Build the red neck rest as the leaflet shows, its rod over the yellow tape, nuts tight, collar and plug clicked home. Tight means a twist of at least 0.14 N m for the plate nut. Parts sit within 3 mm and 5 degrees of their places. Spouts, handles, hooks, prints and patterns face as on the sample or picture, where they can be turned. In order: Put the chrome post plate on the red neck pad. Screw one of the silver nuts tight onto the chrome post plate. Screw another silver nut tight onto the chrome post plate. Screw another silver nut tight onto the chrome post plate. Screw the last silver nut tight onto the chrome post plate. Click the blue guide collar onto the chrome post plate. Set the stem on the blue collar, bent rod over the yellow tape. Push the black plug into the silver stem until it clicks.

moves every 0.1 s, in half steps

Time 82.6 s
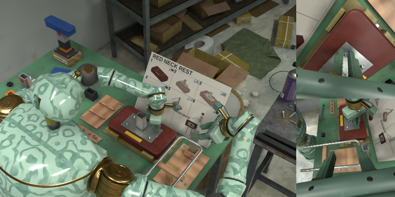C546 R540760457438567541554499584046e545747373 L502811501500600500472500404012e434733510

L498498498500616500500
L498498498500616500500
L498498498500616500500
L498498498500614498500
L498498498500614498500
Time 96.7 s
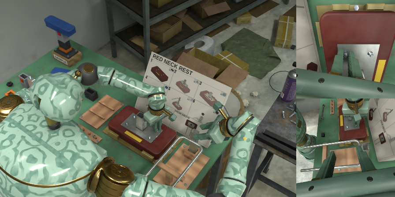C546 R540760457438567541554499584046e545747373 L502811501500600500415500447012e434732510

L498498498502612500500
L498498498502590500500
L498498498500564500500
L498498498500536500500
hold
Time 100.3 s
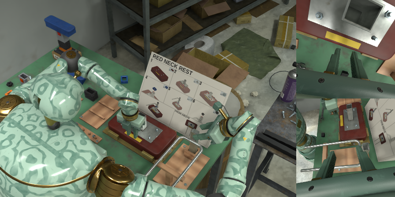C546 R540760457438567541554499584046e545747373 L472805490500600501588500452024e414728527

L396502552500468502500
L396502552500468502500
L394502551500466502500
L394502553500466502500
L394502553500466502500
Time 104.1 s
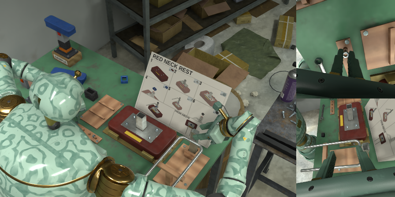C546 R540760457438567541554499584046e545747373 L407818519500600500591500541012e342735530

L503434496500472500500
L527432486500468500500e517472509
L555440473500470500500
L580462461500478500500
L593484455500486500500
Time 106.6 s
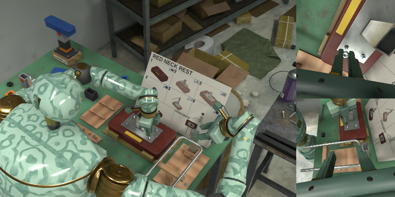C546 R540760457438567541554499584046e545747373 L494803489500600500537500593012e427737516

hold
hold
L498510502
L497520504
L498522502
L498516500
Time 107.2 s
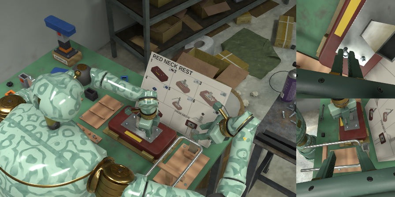C546 R540760457438567541554499584046e545747373 L493806490500600500537500593012e427740516

L498514500
L500514500
L500516500
L500514500
L498508500
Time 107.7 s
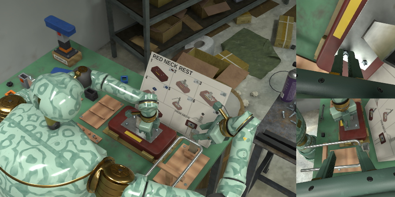C546 R540760457438567541554499584046e545747373 L493810490500600500537500593012e427742516

L498506500
hold
hold
L498506500502546500500
L498506500502592500500
L498506500502614500500
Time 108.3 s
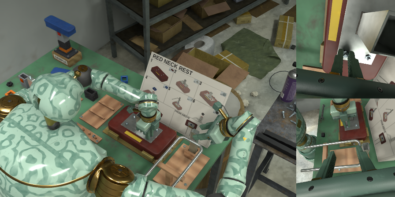C546 R540760457438567541554499584046e545747373 L493810490500600500563500577012e427740516

L498506500502616500500
L498506500502616500500
L498506498502616500500
L498506498502618500500
L498506498502618500500
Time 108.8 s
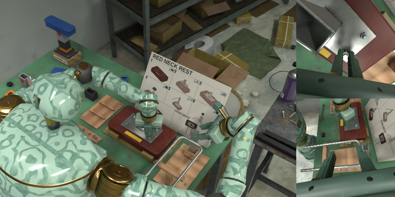C546 R540760457438567541554499584046e545747373 L494810490500600500597500474012e429735515

L498506498502618500500
L498506498500618500500
L498506498500616500500
L498506498500616500500
L498506498500618500500
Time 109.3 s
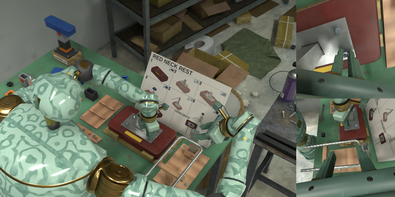C546 R540760457438567541554499584046e545747373 L494810490500600500527500404012e430731514

L498504498500618500500
L496504497500616500500
L496504497500616500500
L496504497502618500500
L496504497502618500500
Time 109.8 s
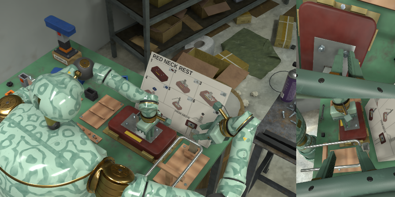C546 R540760457438567541554499584046e545747373 L494810490500600500430500429012e431728513

L496504497500618500500
L496504497500616500500
L498504498500616500500
L498504500500618500500
L498504500502618500500
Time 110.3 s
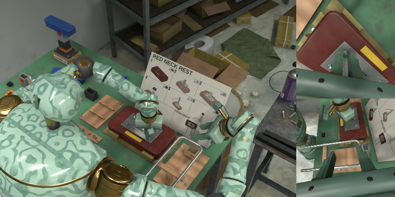C546 R540760457438567541554499584046e545747373 L494810490500600500403500525012e431726512

L498504500502616500500
L498504500500616500500
L498504500500614500500
L498504498500590500500
L498504498500562500510
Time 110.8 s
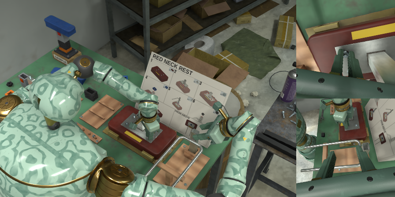C546 R540760457438567541554499584046e545747373 L493810490500600500460500592015e432724512

L498504498500532500509
hold
L500502500
L500506500
L498508500
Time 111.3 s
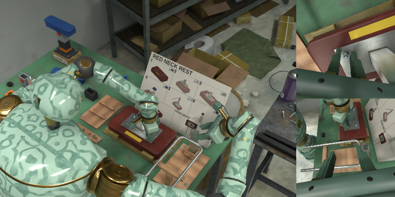C546 R540760457438567541554499584046e545747373 L493812490499600500468500595021e432725512

L498506500
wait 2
L498500500
L498494500500494500500
L500492500500454500500
L500494498500412500500
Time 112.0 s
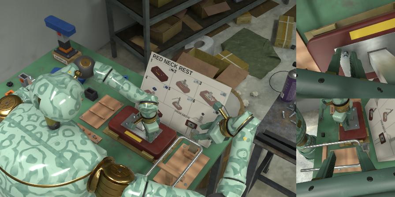C546 R540760457438567541554499584046e545747373 L493811490499600500464499593021e432725512

L498498498498390500500
L500500500498384500500
L500498500500384500500
L500498500500384500500
L498498500500384500500
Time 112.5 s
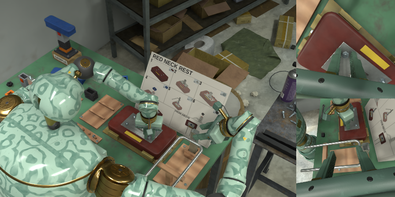C546 R540760457438567541554499584046e545747373 L494811490500600500401500510021e431726512

L498500500500384500500
L500500500500384500500
L500500500500384500500
L498500500500384500500
L498498500500386500500e495516507
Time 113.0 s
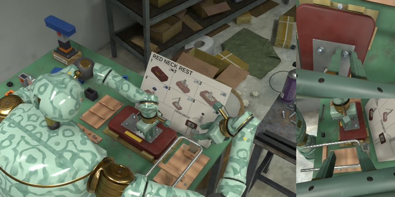C546 R540760457438567541554499584046e545747373 L494811490499600500433500425021e431728513

L500498500500386500500
L500500500500384500500
L500500500500384498500
L498500500500384500500
L498498500500384500500
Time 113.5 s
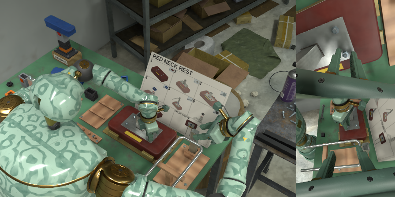C546 R540760457438567541554499584046e545747373 L493811490500600500540500408021e430732514

L500498500500384500500
L500500500500386500500
L498500500498386500500
L498500500498384500500
L498498500500384500500
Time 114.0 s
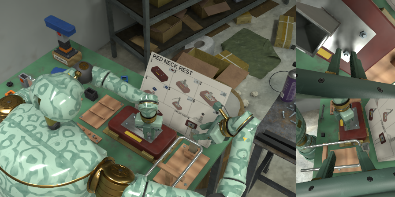C546 R540760457438567541554499584046e545747373 L493811490500600500599500489021e429735515

L500500500500384500500
L500500500500388500500
L498500500500404500500
L498498500500428500500
L498498500500460500500
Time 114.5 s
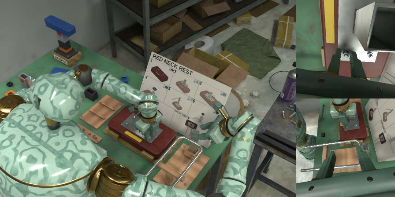C546 R540760457438567541554499584046e545747373 L493811490500600500571500570021e428739516

hold
hold
L500500500500500500479
hold
hold
hold
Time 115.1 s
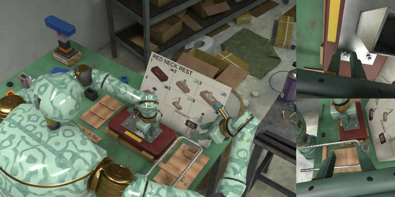C546 R540760457438567541554499584046e545747373 L493811490500600500566500575021e428739516

hold
hold
L498498498500508500500
L498498498500546500500
L498498498500590500500
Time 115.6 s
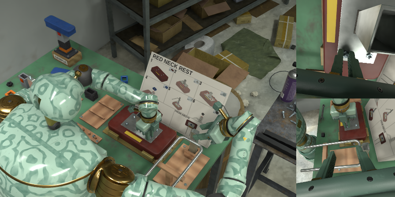C546 R540760457438567541554499584046e545747373 L493811490500600500575500566012e428739516

L498498498500612500500
L498498498500616500500
L498498498500616500500
L498498498500616500500
L498498498500616500500
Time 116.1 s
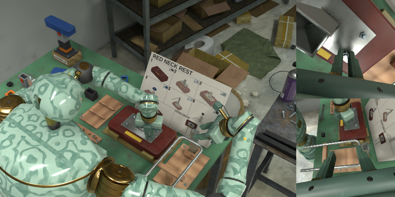C546 R540760457438567541554499584046e545747373 L494811490500600500595500470012e429734515

L498498498500616500500
L498498498500616500500
L496498497500614498500
L496498497500614498500
L496498497502616500500
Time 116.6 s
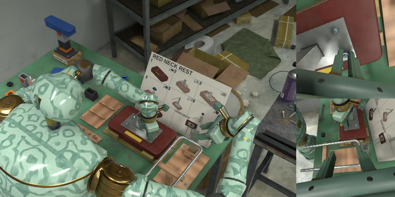C546 R540760457438567541554499584046e545747373 L494811490500600500522500403012e430731514

L496498497502616500500
L496498497500616500500
L496498497500616500500
L496498499502616500500
L496498499502616500500
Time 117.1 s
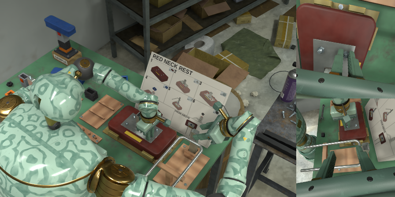C546 R540760457438567541554499584046e545747373 L494811490500600500427500432012e431728513

L498498500502616500500
L498498500502614500500
L498498500500614500500
L498498500500616500500
L498498500502616500500
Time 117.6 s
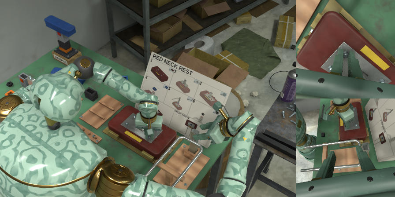C546 R540760457438567541554499584046e545747373 L494811490500600500402500519012e431726512

L498498500502616500500
L498498500500612500500
L498498498500594500500
L500498498500572500500
L500498498500542500500
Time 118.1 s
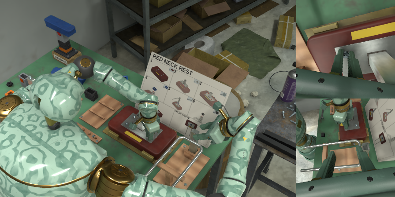C546 R540760457438567541554499584046e545747373 L493811490499600500462500593012e432725512

hold
hold
hold
L500498498500500498510
L500498498500500498509
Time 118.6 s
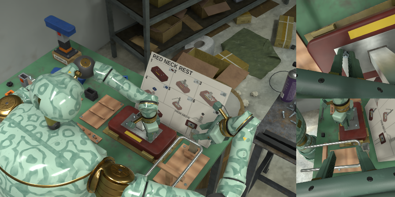C546 R540760457438567541554499584046e545747373 L494811490500600500469500595022e432725512

L498498500
hold
L498498500500474500500
L500498500500430500500
L500500500500398500500
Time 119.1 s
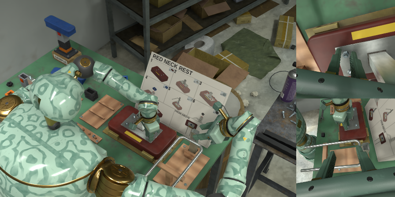C546 R540760457438567541554499584046e545747373 L493811490500600500449500586021e432725512

L500500500498386500500
L498500500498384500500
L498498500500384500500
L498498500500384500500
L500498500498384500500
